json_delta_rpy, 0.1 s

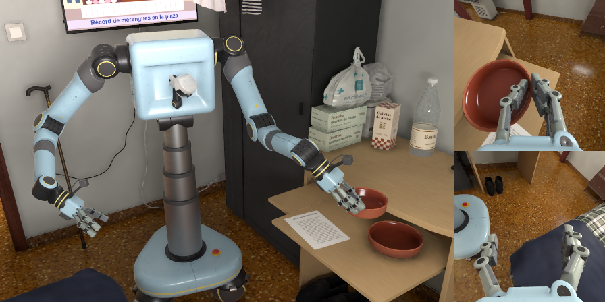R 358 -330 87, 35 72 -59, 93 -25 25, 104. L 718 423 213, 55 54 -64, 60 -78 -15, 6. Camera 1650 -243 876, -88 25 -40, 28 96 -3

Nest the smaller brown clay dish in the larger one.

{"right": {"position": {"x": -0.9, "y": 0.0, "z": -9.5}}, "left": {"position": {"x": 0.5, "y": 0.5, "z": -9.9}, "grip": 0.00}}
